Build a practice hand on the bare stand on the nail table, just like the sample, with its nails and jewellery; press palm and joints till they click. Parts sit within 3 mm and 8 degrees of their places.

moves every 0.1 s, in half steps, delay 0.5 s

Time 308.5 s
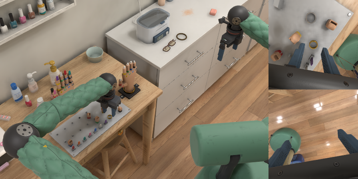C548 R615767550500600500573500568110e716767498 L473825504500600500588500452033e411732400

L502498496500500500467
hold
hold
hold
hold
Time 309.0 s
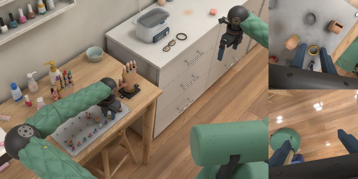C548 R615767550500600500573500568110e716767498 L473830504500600500588500452033e411734401

hold
L499474497e505492504
L499450497e506478501
L500418500e510464498
L503398503e511460496
L510388517500504500500e520460509
L518394534500508500500e530464526
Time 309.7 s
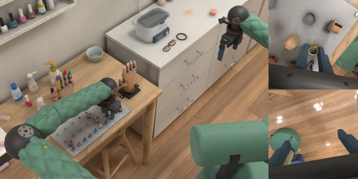C548 R615767550500600500573500568110e716767498 L473830503500600500588500452022e411733400

L526404555500512500500e543472547
L531414568500512500500e552480562
L537422575500514500500e557488569
L538426578502516501500e562492573
L537428580502516501500e566494573
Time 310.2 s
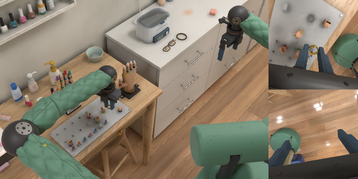C548 R615767550500600500573500568110e716767498 L474810505500600500587500451022e412723398

L539428580502516501500e572496575
L538442578500516500500e574504576
L534464567500514500500e566512568
L522494545
L509516519502504501500
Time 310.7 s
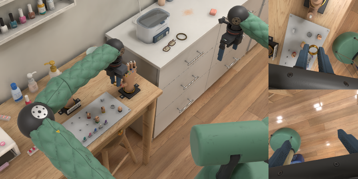C548 R615767550500600500573500568110e715767498 L483786526500600500580500440022e428715414

L500516500
hold
hold
hold
L503508499
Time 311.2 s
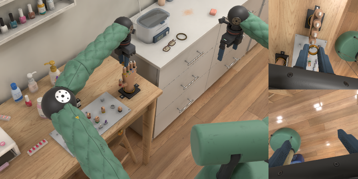C548 R615767550500600500573500568110e715767498 L491777543500600499573499432022e440716426

L500518500
L499518497
L499512497
L500510496
L502514496
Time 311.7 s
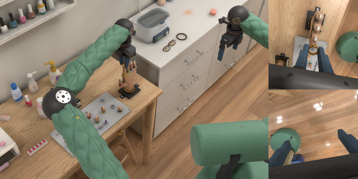C548 R615767550500600500573500568110e716767498 L491779543500600500572500431022e440717427

L502522496e511516516
L501530498
L499530497
L499528497
L499520497
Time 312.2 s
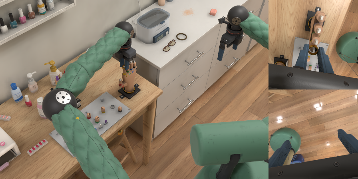C548 R615767550500600500573500568110e715767498 L491783543500600499572500431022e439719427

L500510496
L500502496
hold
hold
hold
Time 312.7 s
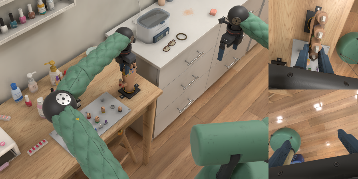C548 R615767550500600500573500568110e715767498 L491791543500600499572500431022e438723428

L501498498500500500510
hold
L499496497
hold
L499486497
L502468496e514492508
L500440496502502501500e514478502
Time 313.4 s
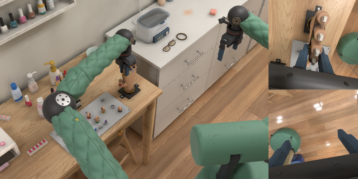C548 R615767550500600500573500568110e715767498 L491793543500600499572500431026e438724428

L496412489502504501500e512470497
L484426471500514500507e494480484
L467478446500532500500e463504469
L452534429500544500500e441530459
L451564428499546497500e439544460
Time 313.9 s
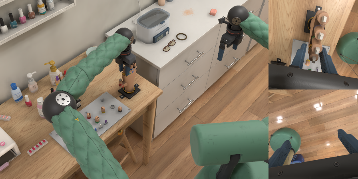C548 R615767550500600500573500568110e715767498 L491789543500600499572500431032e439720427

L458578436499542497500e445550465
L466584444500534500500e455554474
L474592454499528502500e464558482
L482600466500520500500e476560496
L489596480500512500500e486560507
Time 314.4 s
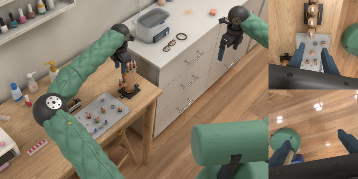C548 R615767550500600500573500568110e715767499 L485782534499600500557501418039e431718419

R499496497 L494590489e495556515
L500572496e503544519
L501550498
L501526498
hold
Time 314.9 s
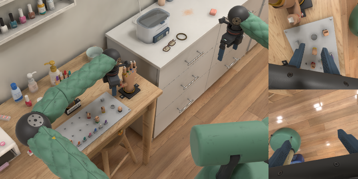C548 R615767550500600500573500568110e716767498 L477806521500600500530500405039e418730410

hold
hold
hold
L499514497500500500497
L501530498
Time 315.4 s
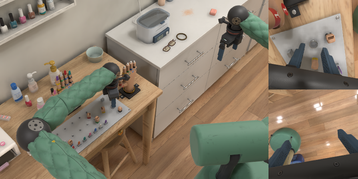C548 R615767550500600500573500568110e715767498 L476823520500600500528500404039e416739411

L501534498
L501524498
L499512497
hold
L501498498
L502498496500500500464
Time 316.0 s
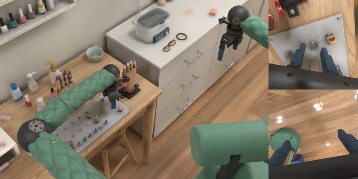C548 R615767550500600500573500568110e715767498 L476827520500600500528500404036e416743412

hold
hold
hold
hold
hold
hold
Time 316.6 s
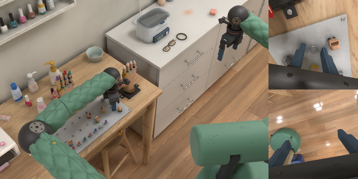C548 R615767550500600500573500568110e715767498 L476830520500600500528500404036e416744412

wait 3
L499478497e508492508
L499454497e507478503
L501422498e508468501
L501402498e508460497
L499390497e510456498
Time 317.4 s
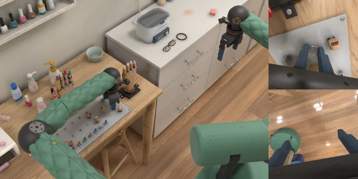C548 R615767550500600500573500568110e715767498 L476830520500600500528500404022e416744412

L499388497e511456496
L502386501500498500500e515454500
L508388508500494500500e523456508
L521400527500486500500e539460530
L536410546500478500500e555466550
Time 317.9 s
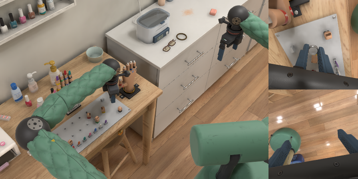C548 R615767550500600500573500568110e716767498 L476814520500600500528500404022e417736410

L549434563500470500500e569476567
L557444575500464500500e582482577
L561456581500460500500e590490583
L561462579502460501500e594494580
L555480570502464501500e588502573
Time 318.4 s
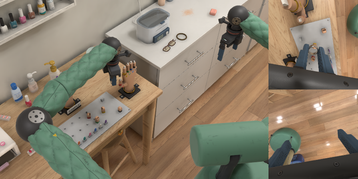C548 R615766550500600500573500568110e716767498 L479786524500600500535500406022e421722410

L545500557502470501500
L526516535502482501500
L510524513
L500514500
hold
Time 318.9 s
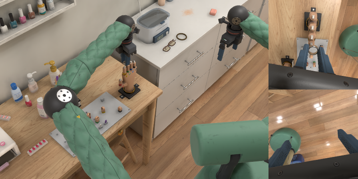C548 R615767550500600500573500568110e715767499 L495774546500600499566499425022e445715430

L502496496
hold
L501500498
L499508497
L500518496
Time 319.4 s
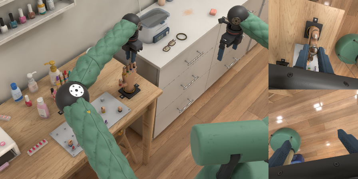C548 R615767550500600500573500568110e715767499 L499778551500600500572500431022e449718434

L500516496500498500500
L501512498
L501510498
L500514496e511514514
L500522496e510518513
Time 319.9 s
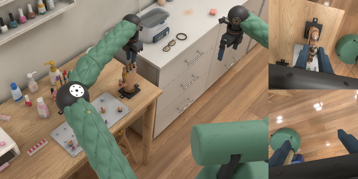C548 R615767550500600500573500568110e715767498 L499780552500600500572500431022e449718434

L499532497e508526517
L501536498e506532516
L499530497e508528517
L500520496e509524515
L502510496e510518513
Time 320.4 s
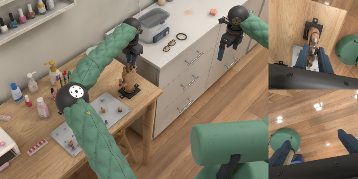C548 R615767550500600500573500568110e715767498 L499784551499600499573500431022e449720435

hold
hold
L499496497
hold
hold
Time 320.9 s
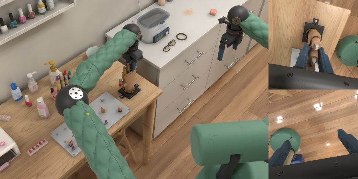C548 R615767550500600500573500568110e715767499 L499792552500600499573500431022e448724436

hold
L500498496500500500510
hold
L499496497
hold
L501486498
L502466496
L500436496
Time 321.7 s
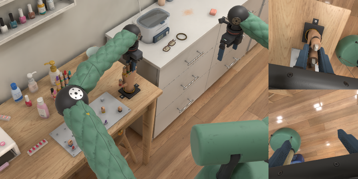C548 R615767550500600500573500568110e715767498 L499793551500600499573500431031e448724436

L500408496e523470503
L499390493500496500500e527458499
L497388488500490500500e526456496
L490426472500470500503e506468487
L482486451500446500500e480480476
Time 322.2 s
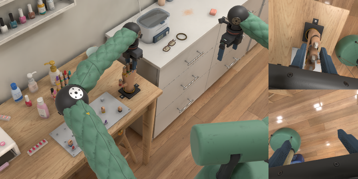C548 R615767550500600500573500568110e715767498 L499789552500600499573500431032e448723436

L475544437500430500500e460496467
L473570432500422500500e456502466
L476578430500422500500e461504470
L478582431500422500500e465504470
L478584429500420500500e467504470
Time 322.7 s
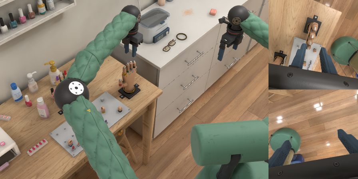C548 R615767550500600500573500568110e715767499 L498766548500600499582500443032e450711431

L478582431501422498500e472502475
L476580435501426498500e477504479
L477588438500430500500e480508485
L482592446500440500500e486520498
L487586464500460500500e492528509
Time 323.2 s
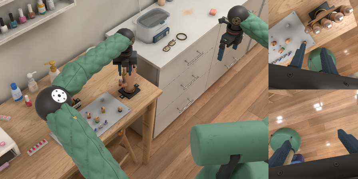C548 R615767550500600500573500568110e715767498 L492786530500600500599500511035e437707419

L492574479498478499500e498532519
L498550490500490500500
L500526496
L500510496
hold
